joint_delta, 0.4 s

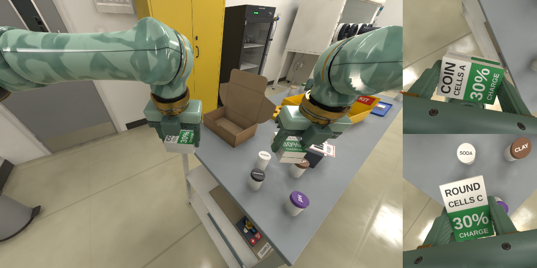R joints 144 44 -116 120 135 -91 95, 457 -187 1056, 20 0 -98, 1 -100 1, 50. L joints 125 30 -92 115 136 -109 120, 446 91 1065, 21 0 -98, 0 -100 0, 75. Torso joints 260. Base. Head 6 39. Camera 185 9 1305, 77 8 -63, 11 -99 0

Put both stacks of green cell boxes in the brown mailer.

R501500500500500500500497 L501500500500500500500497 B505512489 E499500
